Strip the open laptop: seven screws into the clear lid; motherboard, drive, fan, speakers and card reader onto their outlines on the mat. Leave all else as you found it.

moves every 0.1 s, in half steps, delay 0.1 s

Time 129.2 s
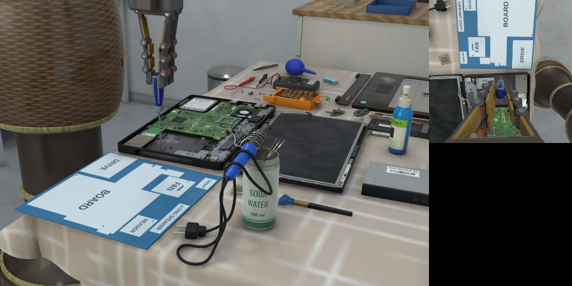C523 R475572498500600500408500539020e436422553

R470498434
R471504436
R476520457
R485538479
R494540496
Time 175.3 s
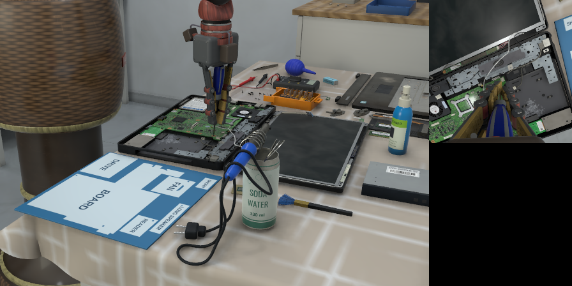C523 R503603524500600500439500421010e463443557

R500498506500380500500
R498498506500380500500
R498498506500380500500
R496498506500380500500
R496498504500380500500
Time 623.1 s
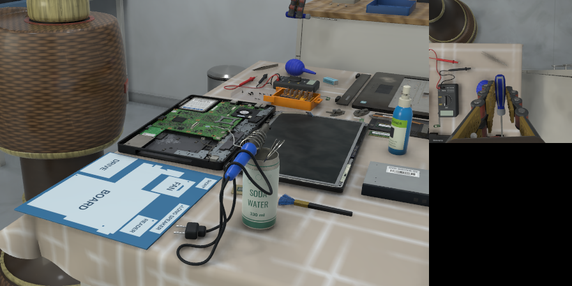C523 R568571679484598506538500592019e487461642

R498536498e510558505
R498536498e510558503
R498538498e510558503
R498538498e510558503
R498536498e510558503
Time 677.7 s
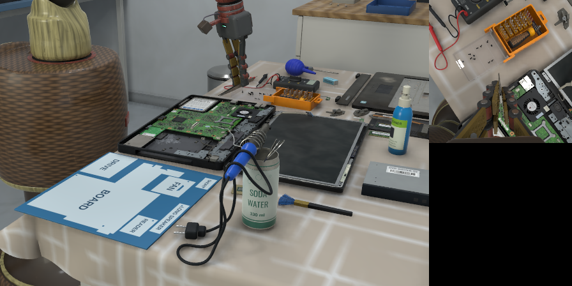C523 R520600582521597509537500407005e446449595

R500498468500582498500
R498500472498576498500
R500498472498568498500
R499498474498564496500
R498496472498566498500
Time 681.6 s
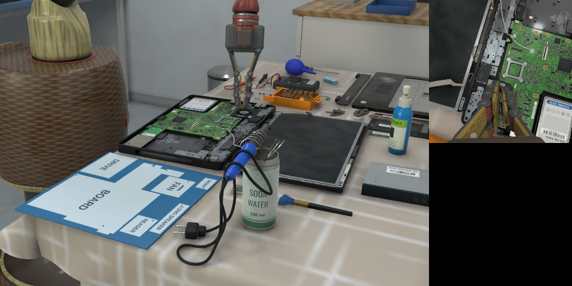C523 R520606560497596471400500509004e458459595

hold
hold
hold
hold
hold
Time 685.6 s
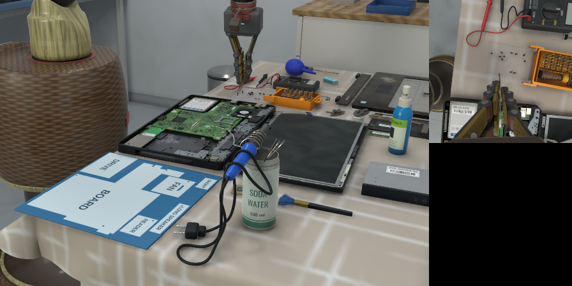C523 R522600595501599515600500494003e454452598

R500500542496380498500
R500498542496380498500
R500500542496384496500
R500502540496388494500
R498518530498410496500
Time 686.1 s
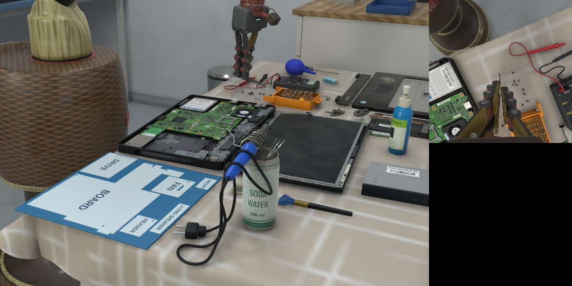C523 R523600605492600505557500582003e458454606

R499540516500446498500
R500552506502478500500
R500546500
R498526498500498498500
R496510498
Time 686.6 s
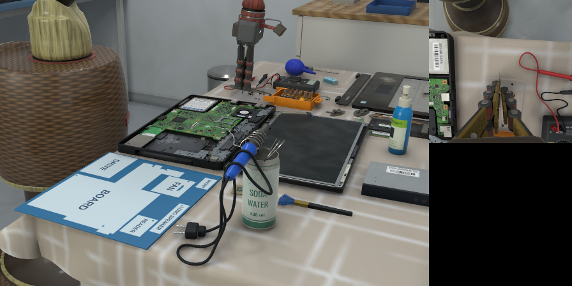C523 R523610608491600503534500594003e464459608

hold
hold
hold
R498500498500502500510
R498500498500502500509
hold
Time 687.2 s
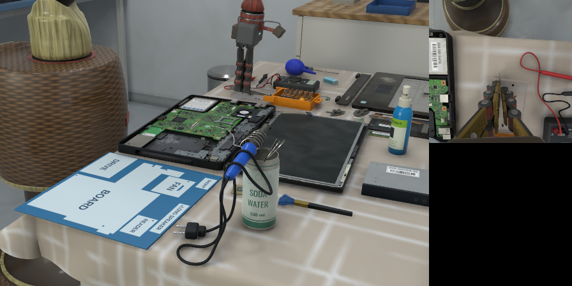C523 R523611608492600503534500594003e464460608

hold
hold
hold
R498494500
hold
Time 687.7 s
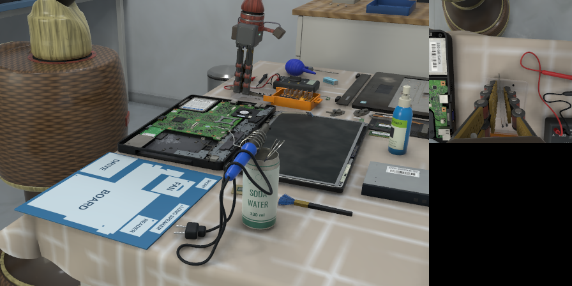C523 R523611608491600503535500594012e464460608

hold
R500498498502498506500
R500500498504498508495
hold
hold
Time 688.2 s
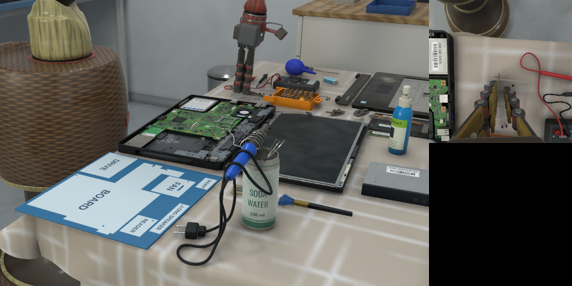C523 R523612608488599504534500594012e466461607

hold
hold
hold
hold
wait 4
R498498498
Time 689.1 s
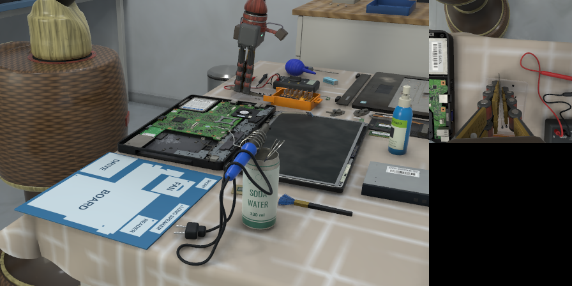C523 R523612608488599505534500594005e466461607

hold
hold
hold
R498496498500502500508
hold
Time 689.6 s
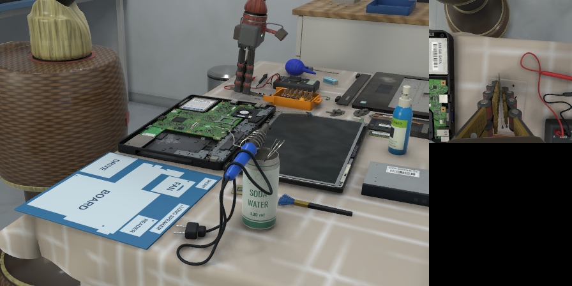C523 R523612608488599505534500594005e466461607

R498496498500500500500
hold
hold
hold
R500498500500500500495
hold
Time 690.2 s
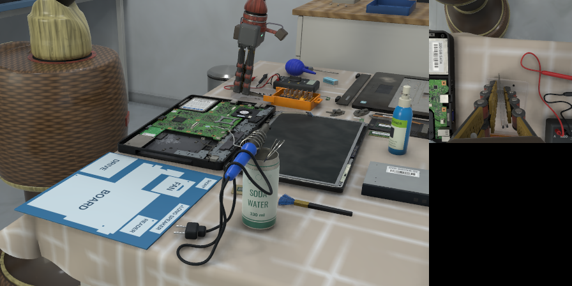C523 R523612607488599504534500594013e466461607

hold
hold
hold
hold
hold
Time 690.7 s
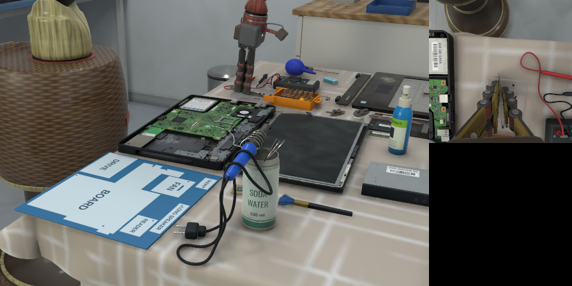C523 R523612607488599504534500594005e466461607

hold
R498496498500500500507
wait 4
R498498500
R498498500500500500495
hold
hold
hold
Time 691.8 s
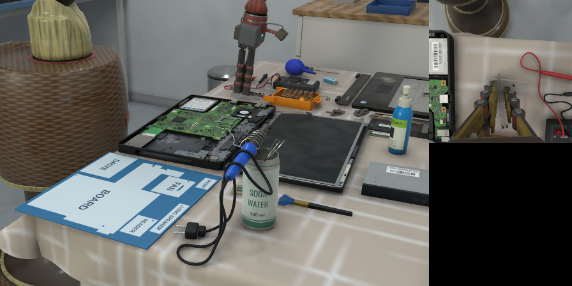C523 R523612608487599504534500594012e466461607

hold
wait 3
R498496498500500500507
hold
hold
hold
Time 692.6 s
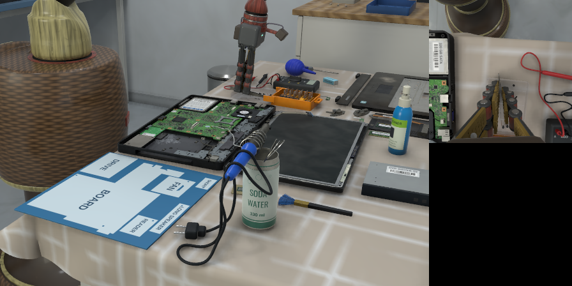C523 R523612607487599504534500594005e466461607

hold
hold
R498498500500500500495
hold
hold
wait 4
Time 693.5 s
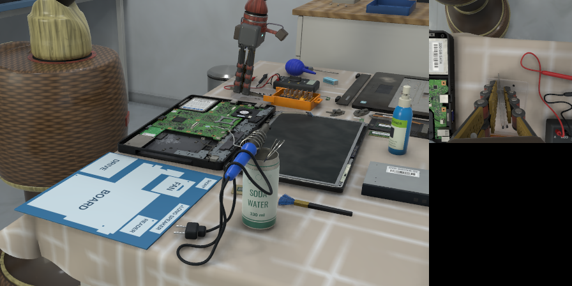C523 R523612608487599504534500594010e466461607

hold
hold
hold
R494476500
R490454499500504500500
R480436495502520500500
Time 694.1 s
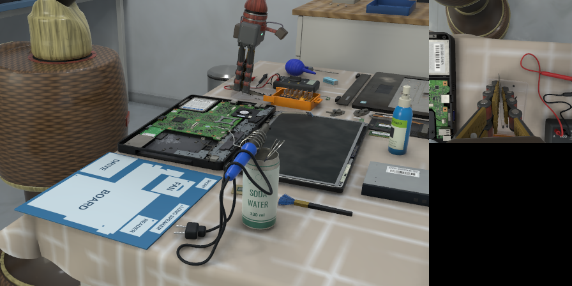C523 R523609608487599504534500594005e466461607

R467434486502542502500
R460456470504574504500
R458482456504598506500
R459500448506610506500
R461500448506612504500
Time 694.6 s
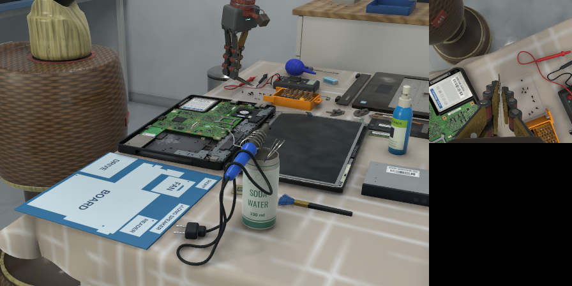C523 R514599601490599514580500561005e454452603

R461498448508612502500
R459498450508612502500
R459500450506612500500
R461500450506612498500
R461500448506612498500
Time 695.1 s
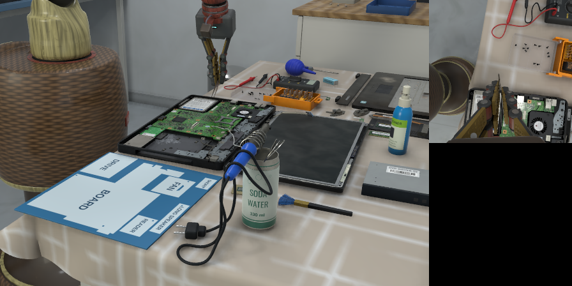C523 R503600587511597522590500457005e440447593

R461500448504608496500
R464504456502592496500
R470510466500572496500
R479518479500544498500
R487524489500520500500
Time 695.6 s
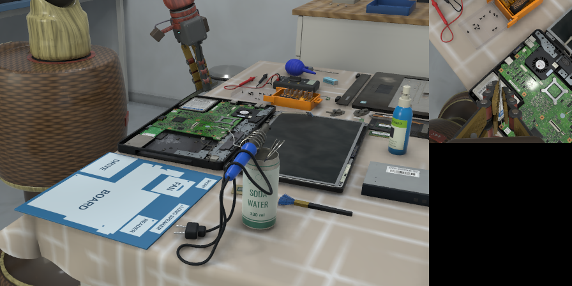C523 R495602577528595511539500408005e430446593

R494518496
hold
hold
hold
hold
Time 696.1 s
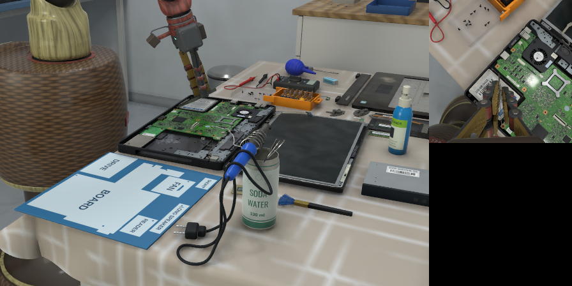C523 R495605577527596511537500407005e431447592

R498498502
hold
R498498502
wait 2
R498500500
R498502500
R498502500
R500500500
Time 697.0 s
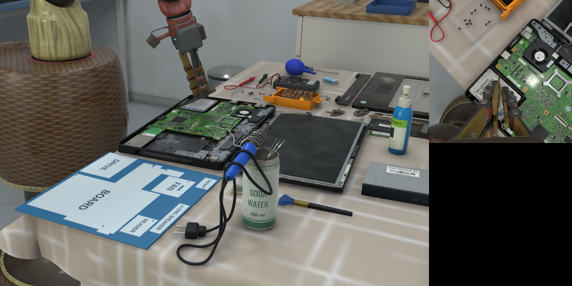C523 R495606577527596511537500407005e432448592

R496500498
R494500498
hold
hold
hold
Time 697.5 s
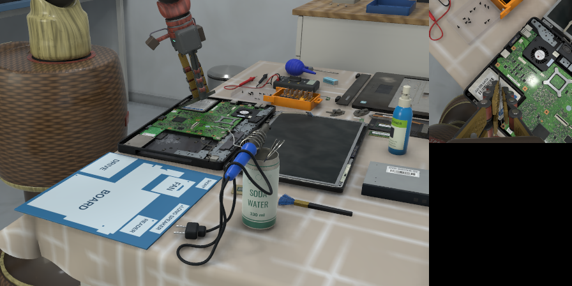C523 R494606577527596511537500407005e432448592

hold
R496496502
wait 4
R500500500
hold
R498500500
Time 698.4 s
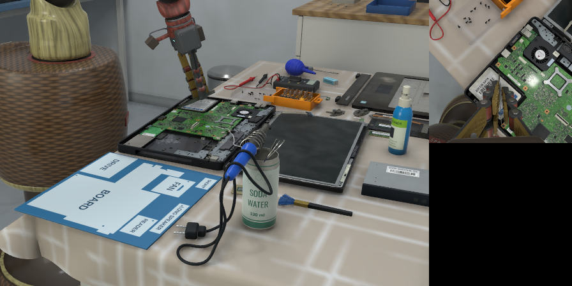C523 R494606577527596511537500407005e432448592

hold
hold
hold
R498498500500500500495
hold
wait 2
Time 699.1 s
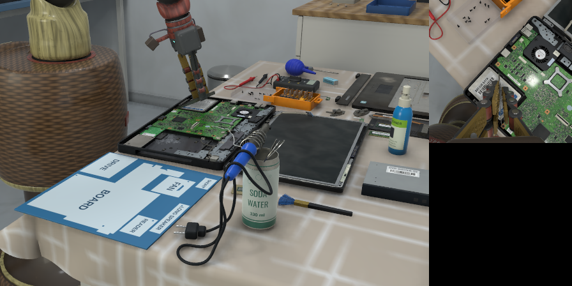C523 R494607577527596511537500407005e432449591

hold
hold
hold
hold
R498494502
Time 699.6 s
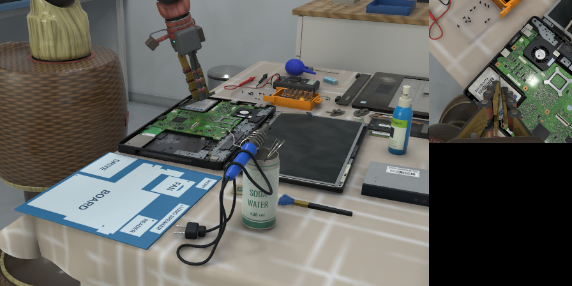C523 R494607576527596511537500407003e432449591

R498492502
R498490502
R498488502
R498486502
R500482500
